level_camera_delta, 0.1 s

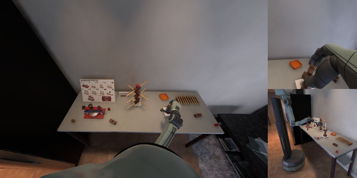R 333 714 466, -2 86 50, 65 -37 67, 48, tips 20 23 149, 30 89 150, 8 91 150, -14 48 79. Base. Head 23 46. Camera 968, 0 72 70, 100 0 0

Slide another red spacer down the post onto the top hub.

R436496509503488498499t500498500i500498500m500499500r500500500 B500500500
